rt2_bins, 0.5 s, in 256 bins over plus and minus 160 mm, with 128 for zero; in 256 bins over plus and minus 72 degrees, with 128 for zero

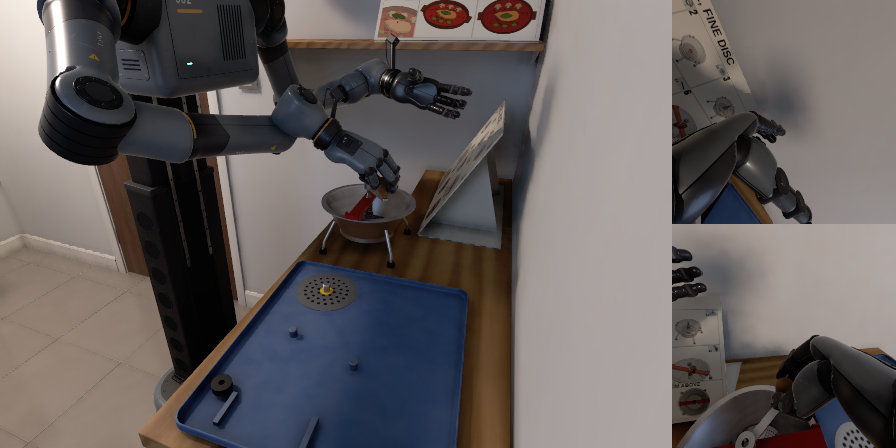R 500 54 181, 20 54 -82, 96 -28 5, 18, tips 17 30 123, 25 63 123, 6 66 125, -14 43 56. L 552 179 354, 58 -79 17, -77 -48 42, 96, tips 17 13 122, 29 -106 123, 6 -107 125, -18 -107 121. Base. Camera 810 -637 467, -47 76 -45, 85 52 -1

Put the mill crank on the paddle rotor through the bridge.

0 127 128 112 128 128 128 247 128 128 128 128 128 128 128 128 128 128 128 128 128 128 128 128 128 128 0 128 128 128 128 128 128 128 128 128 128 128 128 128 128 128
